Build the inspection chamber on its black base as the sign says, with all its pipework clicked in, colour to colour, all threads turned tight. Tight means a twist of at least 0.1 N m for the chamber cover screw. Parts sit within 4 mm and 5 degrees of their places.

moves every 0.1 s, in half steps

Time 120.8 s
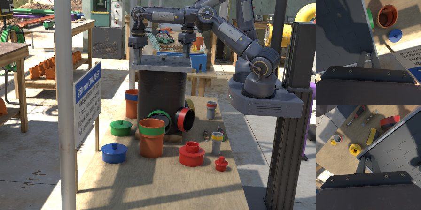C517 R543588753500600500439500421018e610493771 L480589698500600500457501410017e558531696

R502498500500500500483 L502498500500502500483
hold
hold
hold
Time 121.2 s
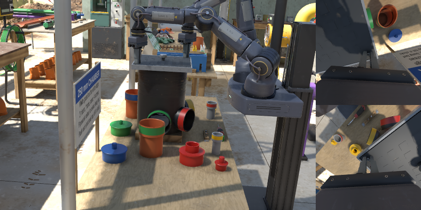C517 R543588753501600500439501421010e610493771 L479588698500600500457500410010e558531696

hold
hold
R502498498498508502500 L504500501500508500500
R502500498498540502500 L504500501500544500500
R502500498500576502500 L504500501500582500500
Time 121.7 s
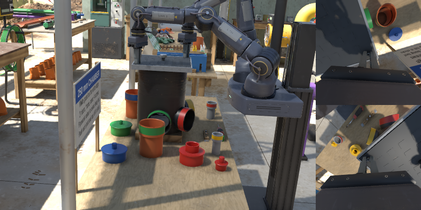C517 R543588753500600500431500428010e610493770 L479588698500600500447500415010e558531696

R502500498500596500500e503500466 L504500501502606500500e499498496
R500500498500602500500 L504500501502614500500
R500500498500602500500 L504500501500614500500
R500500498500602500500 L502500500500612500500
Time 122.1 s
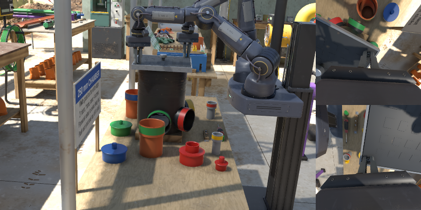C517 R543588753500600500401500488010e611493764 L480589698500600500403500475010e558530695

R500500498500604500500e504504456 L502500500502614500500
R500500498500602500500 L502500498502610500500
R500500498500600500500 L502500498502610500500
R500500498500600500500e501508448 L502500498500610500500
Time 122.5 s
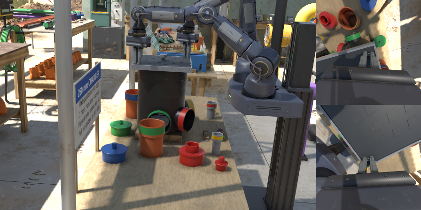C517 R543588753500600500413501550010e612493756 L480589698500600500410500543010e558529692

R500500498500600500500 L502500500500612500500
R500500498500602500500 L500500500500612500500
R500500498502600500500e500516441 L500500500502610500500
R500500500502600500500 L502500500502610500500
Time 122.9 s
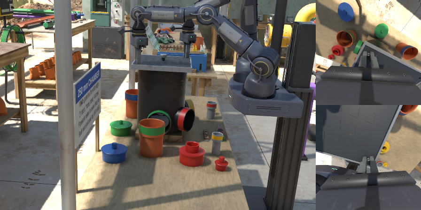C517 R543588753501600500475501597010e613496745 L480589698500600500476500597010e558528689

R500500500502602500500e497522437 L502500500502612500500
R500500500500604502500 L502500500500612500500
R500500500500602502500e495528437 L502500500500612500500e497502494
R500500500500600500500 L502500500500610500500
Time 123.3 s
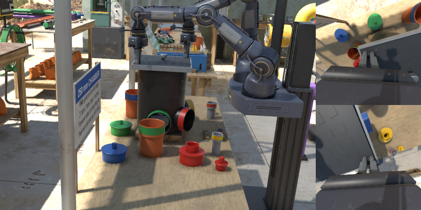C517 R543588753500600500544500590010e613500734 L480589698500600500551500586010e557527687

R500500500500602500500 L502500500502612500500
R500500500500602500500e488538442 L502500502502612500500
R500500500500600500500 L502500502500610500500
R500500502502600500500 L504500503500612500500
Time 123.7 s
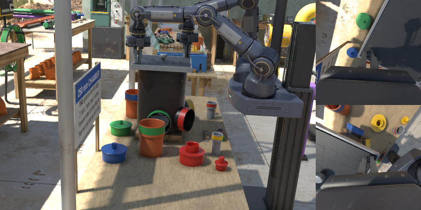C517 R543588753500600499593500538010e611507722 L480589698500600500597500523010e557527684

R500500502502600500500 L504500503500610500500
R502500502500602500500e483546451 L504500503502612498500
R502500500500600500500 L504500503500610498500
R502500500500600500500 L506500503500612500500
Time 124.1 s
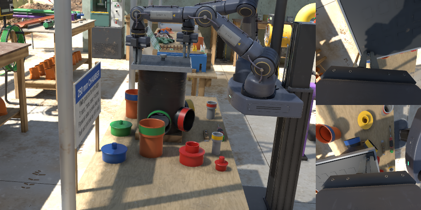C517 R543588753500600500597500477010e608516712 L479589698500600500590500457010e556527681

R502500500500602500500 L506500501500614500500
R502500500500602500500e479548465 L506500501500612498500
R502502500500602500500 L506502501500612498500
R502502500500596500500 L506502501500606498500e495506495
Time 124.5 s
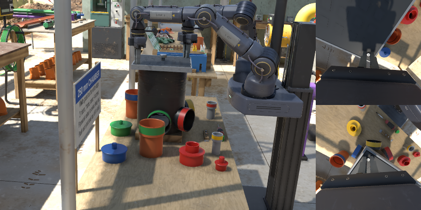C517 R543588753500600500551500414010e605525705 L479589698500600500524500403010e556527678

R502502500500562500500 L506502501500570498500
R502502500500526500500
hold
hold
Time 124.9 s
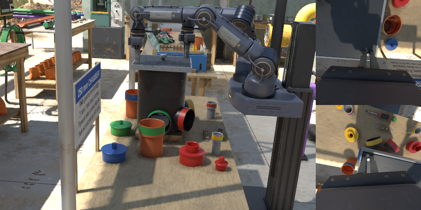C517 R543588753500600500525500403010e603528703 L479589698500600500493500400010e556527678

R502502500500498500510 L506502499500500500510
R502502500500498500508 L506502499500500500508
L506502501500498498500
hold
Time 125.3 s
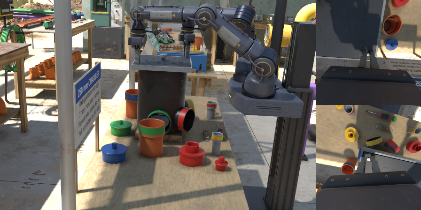C517 R542588753500600500525500403019e603528704 L480589698500600501492501400015e556527678

L504502499
hold
R504500501500492500500 L502500498500492500500
R504500501500460500500 L502500498500456500500
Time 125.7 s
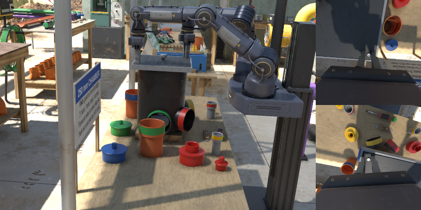C517 R542588753500600500527500404017e604528704 L480589698500600501494501400017e556527678

R504498501500424500500e509470519 L502498498500416500500
R504498501500404500500 L504498501500392500500
R502496500500396500500 L504496501498386500500
R502496502500398500500e513456536 L504496501500388500500
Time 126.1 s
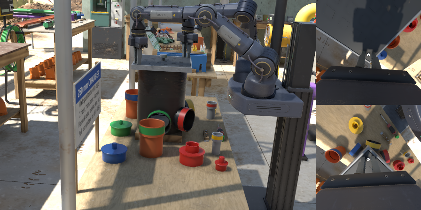C517 R543588753500600500577500437018e607520709 L480588698500600500558500418018e556527680

R502498502500400500500 L504496503500390500500
R502498500500400500500 L502498500500388500500
R502498500500398500500e512458542 L502498500500388500500
R502498500500398500500 L502500500500388500500
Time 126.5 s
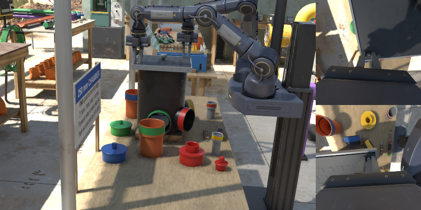C517 R543588753500600500600500502018e610511717 L480588698500600500598500482018e557527682

R502498500500398500500 L504498501500388500500
R502498500498400500500e507464549 L504498501500390498500
R502498502498400500500 L502498500500388500500
R502500502500400502500 L502500500500388500500e499508520
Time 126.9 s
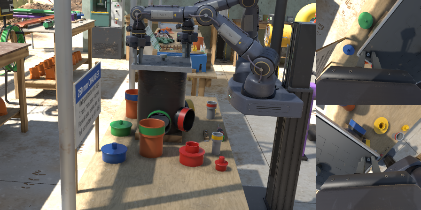C517 R543588753501600500574500567018e612504727 L480588698500600501582500557018e557527685

R502498500500398502500 L502498500500388500500
R504498499500400500500 L504498503500388500500
R502498500500400500500e499476552 L502498500498390500500
R502498500500400500500 L502498500500390500500
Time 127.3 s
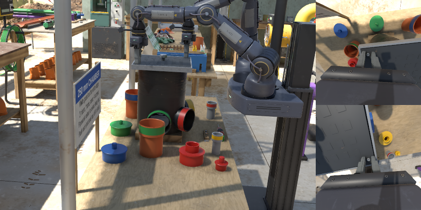C517 R543588753500600500521500598018e613498739 L480588698500600501526500596018e558528688

R504498501500398500500 L502498500500388500500
R502498500500400500500 L504498501500388500500
R502500500500402502500e495490548 L504498501500390500500
R502500500500402502500 L502498500500390500500
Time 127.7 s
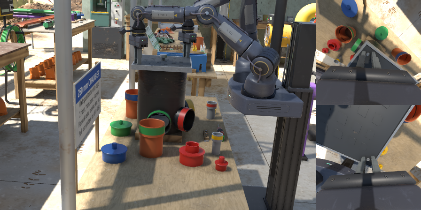C517 R542588753500600500444500583018e613494751 L480588698500600500442500582018e558528690

R504498501500398500500 L502498498500388500500
R502498500500398500500 L502498500500388500500
R502498500500398500500e493496537 L504498501500388500500
R502498500500398500500 L504500501500388500500e498512518
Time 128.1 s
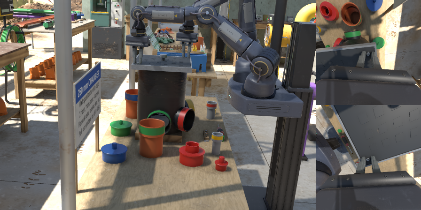C517 R542588753500600500403500526018e612493760 L480588698500600500401500517018e558529692

R502498498500398500500 L502498498500386500500
R502500498500400502500 L502500498500388500500
R502500500500402502500 L502500500500390500500
R504502501500400500500e491500523 L504502501500390500500
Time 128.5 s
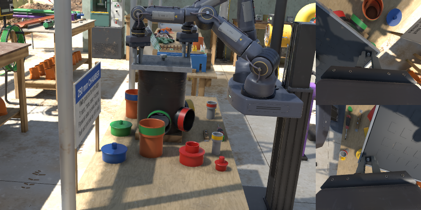C517 R543588753500600500410500455018e611493768 L480588698500600501419500441018e558531695

R502502500500408500500 L502502500498398500500
R502502498500440500500 L502500498500434500500
R502500498 L502500498500470500500
hold
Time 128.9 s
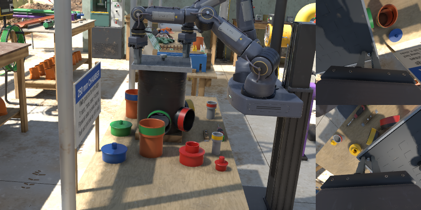C517 R543588753500600500438500421018e610493771 L480589698500600501457501410018e558531696

hold
R502498500500500500483 L502498498500502500483
hold
hold
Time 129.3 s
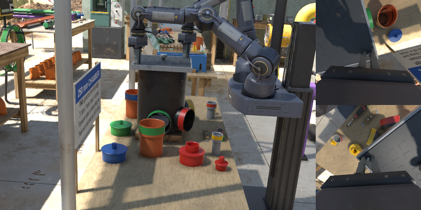C517 R543588753501600500439500421011e610493771 L480589698500600500457500410010e558531696

hold
hold
hold
R502498498500506502500 L504500501500506500500
R502500498500540502500 L504500501500544500500
